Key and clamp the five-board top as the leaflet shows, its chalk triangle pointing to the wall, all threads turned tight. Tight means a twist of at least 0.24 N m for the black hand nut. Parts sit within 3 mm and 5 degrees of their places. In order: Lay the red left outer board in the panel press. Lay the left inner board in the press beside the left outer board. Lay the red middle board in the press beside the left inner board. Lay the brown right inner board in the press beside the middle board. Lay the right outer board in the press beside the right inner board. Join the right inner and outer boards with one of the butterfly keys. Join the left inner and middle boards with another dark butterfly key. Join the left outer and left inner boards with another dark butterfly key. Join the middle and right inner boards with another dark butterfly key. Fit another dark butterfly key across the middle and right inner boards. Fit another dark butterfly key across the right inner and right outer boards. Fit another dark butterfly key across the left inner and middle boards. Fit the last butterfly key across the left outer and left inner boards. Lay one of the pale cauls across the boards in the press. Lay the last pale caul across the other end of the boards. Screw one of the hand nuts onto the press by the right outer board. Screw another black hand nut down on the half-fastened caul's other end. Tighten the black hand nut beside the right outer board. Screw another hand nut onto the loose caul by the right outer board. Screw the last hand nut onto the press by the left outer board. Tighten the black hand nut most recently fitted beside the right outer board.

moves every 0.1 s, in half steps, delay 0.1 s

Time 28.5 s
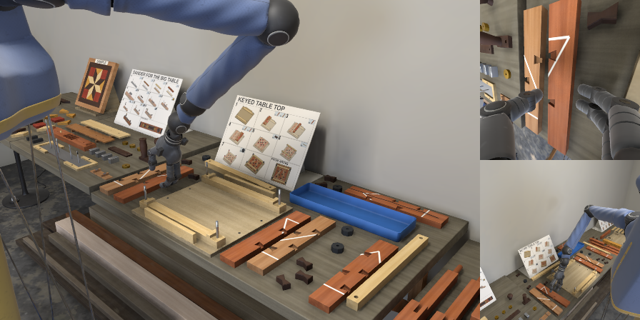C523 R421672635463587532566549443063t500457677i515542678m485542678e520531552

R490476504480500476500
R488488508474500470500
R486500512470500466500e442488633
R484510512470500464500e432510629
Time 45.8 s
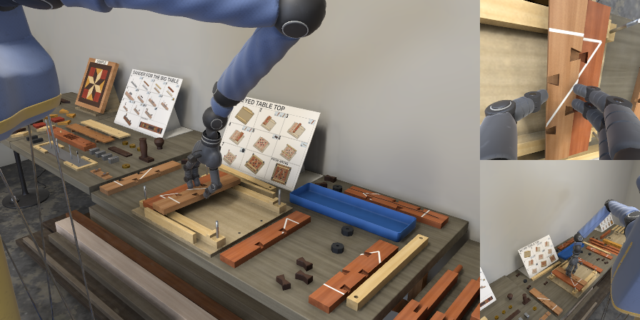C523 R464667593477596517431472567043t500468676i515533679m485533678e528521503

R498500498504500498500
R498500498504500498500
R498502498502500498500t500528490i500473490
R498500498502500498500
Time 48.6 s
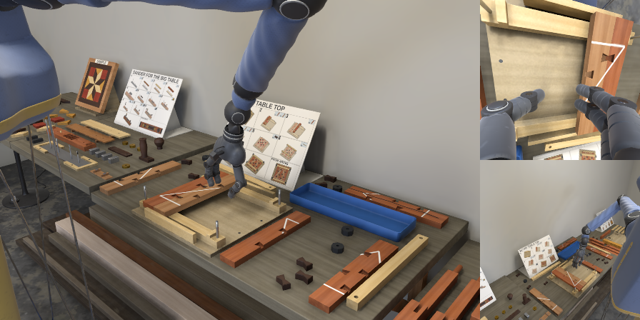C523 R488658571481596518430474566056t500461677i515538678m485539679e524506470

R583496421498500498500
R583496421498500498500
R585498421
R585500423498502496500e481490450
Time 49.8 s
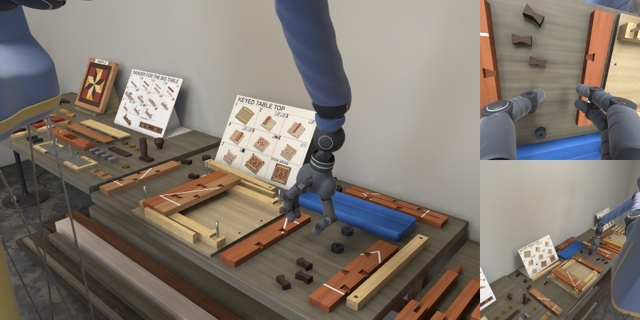C523 R546662518484598514430478568056t500461677i515538678m485539679e514495447

R583514421e508512516
R579516425496500496500e512518524
R571520433e516522530
R557522445e521518538
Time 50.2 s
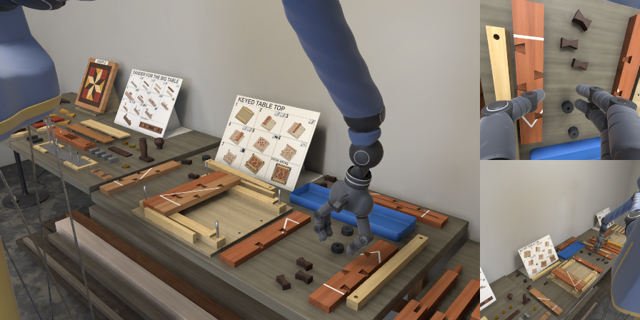C523 R564666500485598513430480568056t500461677i515538678m485539679e516497450

R538518465e518518536
R518514482
R506506494
R498498496
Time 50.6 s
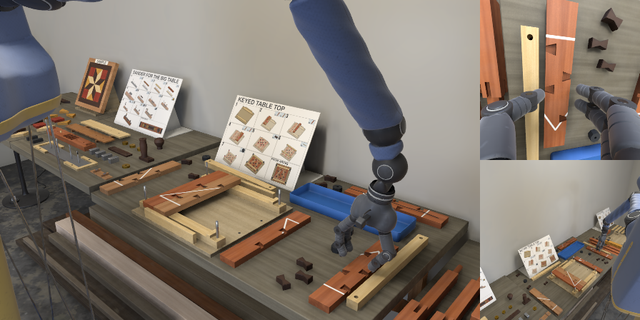C523 R572671494485598513429480568056t500461677i515538678m485539679e518499454

hold
hold
R490502504
R484508508
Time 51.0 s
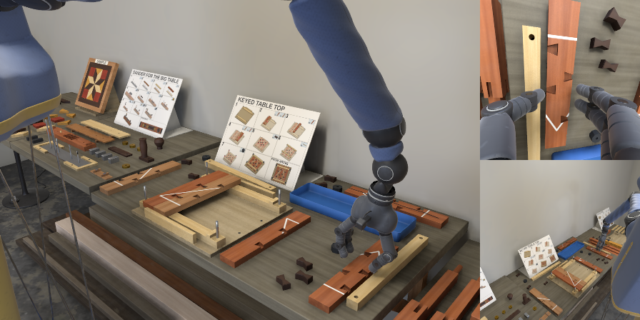C523 R572671494486598513429481568056t500461677i515538678m485539679e518499454

R488512506
R494510504
R488504510500500498500
R480498516
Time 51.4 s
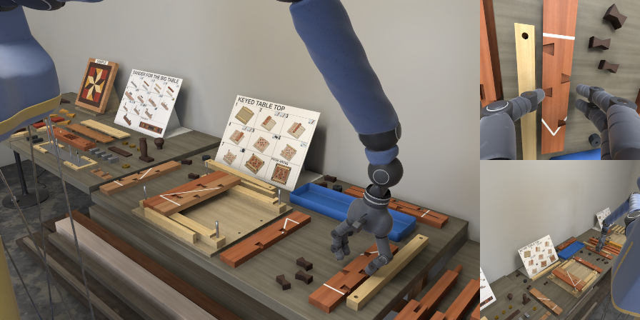C523 R570674495486598512429481568056t500461677i515538678m485539679e518500455

R480496516
R486496510
R492498504
hold
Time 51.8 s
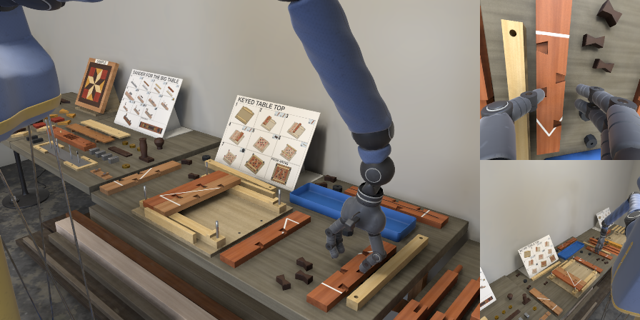C523 R567674498487598512429482568056t500460677i515538678m485539679e518500455

R496496500
hold
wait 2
R498494498
R498482498
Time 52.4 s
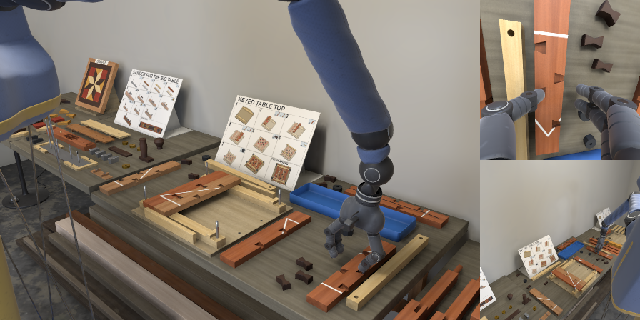C523 R567674498487598512429482568056t500460677i515538678m485539679e518499454

R498470500
R498464498
R498466500
R496478500
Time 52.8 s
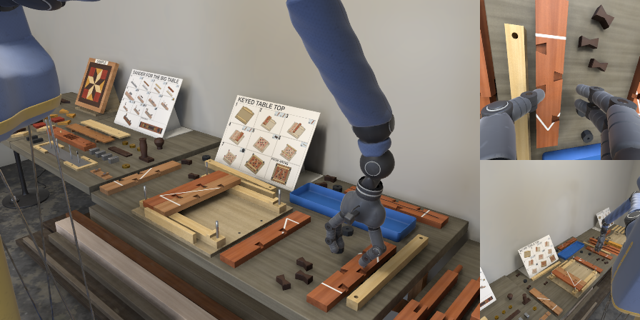C523 R567668498487598512429482568056t500460677i515538678m485539679e516496450

R496490500
hold
hold
R506496492
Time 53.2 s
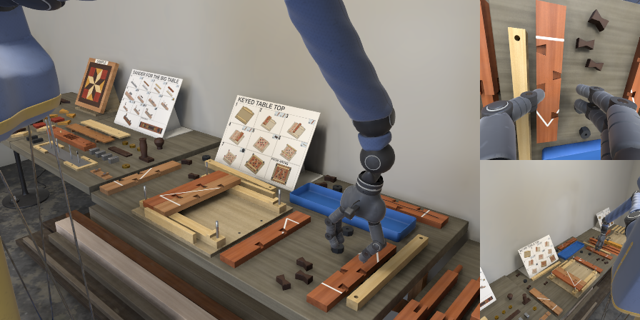C523 R567667498487598512429482568056t500460677i515538678m485539679e516496450

R512496486
R516512482
R516528482
R508520490
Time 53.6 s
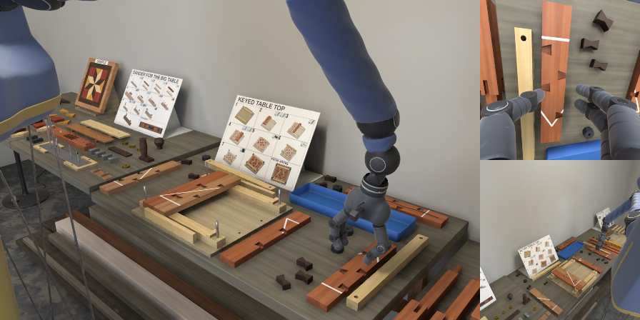C523 R570669495486598512429481568056t500460677i515538678m485539679e517498453

hold
hold
R496494498
hold
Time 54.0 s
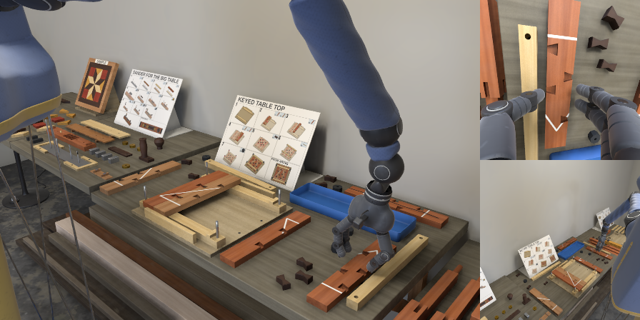C523 R571671495486598512429482568056t500460677i515538678m485539679e517498453

hold
R482506490
R470516482
R478516488500502500500
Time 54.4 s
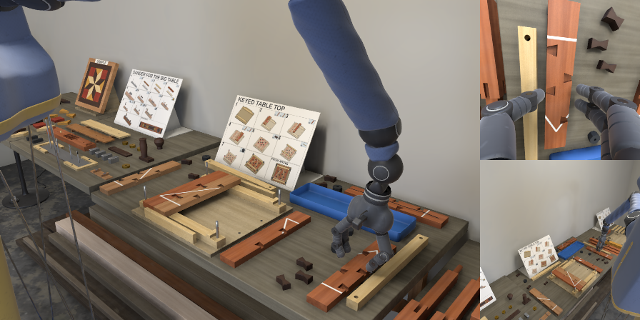C523 R568673493486598512429482568056t500460677i515538678m485539679e517498453

R490512496
R492504504500500500500
R488498510
R484496512
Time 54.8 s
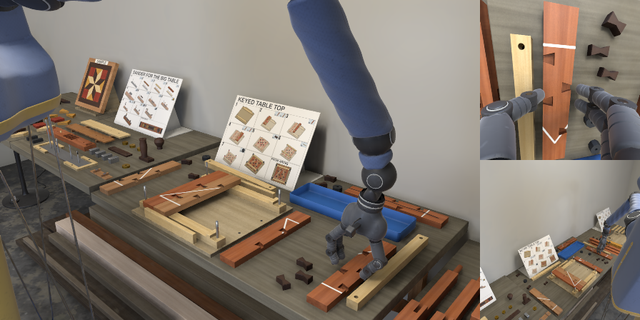C523 R566675493486598512430482569056t500460677i515538678m485539679e518499454

R482496512
hold
hold
R496500500
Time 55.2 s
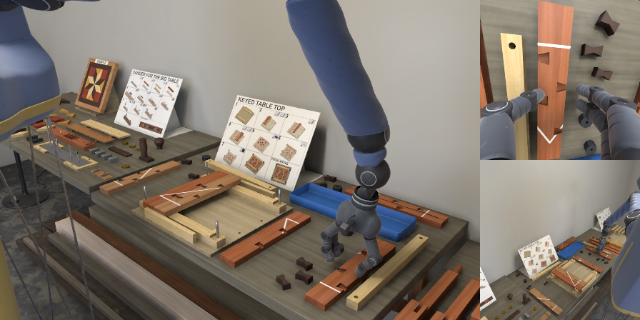C523 R564675495487598512430482569056t500460677i515538678m485539679e517498453

hold
hold
R508496490
R516494482500502502500
R512500486
